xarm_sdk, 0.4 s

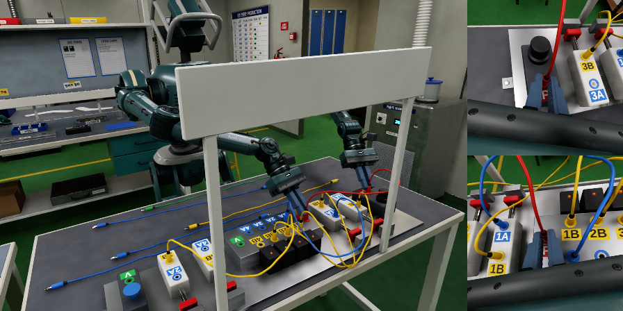R 605 106 74, 71 13 -69, 17 -98 0, 9. L 591 381 74, 68 -24 -69, -34 -94 0, 10. Base. Camera 1161 -384 530, -83 42 -36, 46 89 -4
right.set_servo_cartesian([605.1, 105.7, 74.1, -179.6, -46.6, 9.7])
right.set_gripper_position(72)
left.set_servo_cartesian([590.9, 380.6, 73.8, -179.6, -46.2, -20.0])
left.set_gripper_position(80)
base.move(0.0, 0.0, 0.0)

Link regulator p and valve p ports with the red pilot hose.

right.set_servo_cartesian([604.6, 105.2, 52.7, -179.8, -45.5, 9.8])
right.set_gripper_position(0)
left.set_servo_cartesian([589.8, 380.5, 52.5, -179.8, -45.0, -19.9])
left.set_gripper_position(0)
base.move(0.1, 0.0, 0.0)
